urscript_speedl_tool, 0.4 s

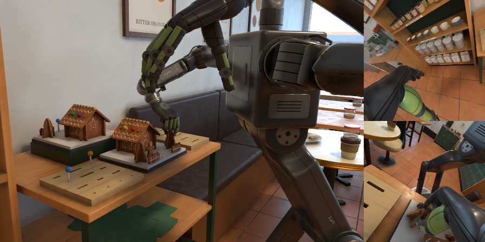R -40 344 1286, 7 99 11, 85 0 -52, 14, tips 15 26 124, 15 65 125, 7 45 62, -10 43 56, -22 42 51. L 14 49 467, 0 100 0, 99 0 13, 96, tips 15 12 123, 21 -106 124, 4 -106 125, -13 -107 122, -28 -104 102. Base. Camera 1236, 1 22 97, 100 -2 0

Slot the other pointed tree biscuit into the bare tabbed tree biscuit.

speedl(in_tool([-0.001, 0.000, 0.006, 0.00, 0.00, 0.00]), a=5) # right
rq_move(254) # right
set_thumb([0.000, 0.000, 0.000]) # right
set_index([0.000, 0.000, 0.000]) # right
set_middle([0.000, 0.000, 0.000]) # right
set_ring([0.000, 0.000, 0.000]) # right
set_little([0.000, 0.000, 0.000]) # right
speedl(in_tool([0.000, 0.000, 0.000, 0.00, 0.00, 0.00]), a=5) # left
rq_move(0) # left
set_thumb([0.000, 0.000, 0.000]) # left
set_index([0.000, 0.000, 0.000]) # left
set_middle([0.000, 0.000, 0.000]) # left
set_ring([0.000, 0.000, 0.000]) # left
set_little([0.000, 0.000, 0.000]) # left
set_base([0.000, 0.000, 0.000])
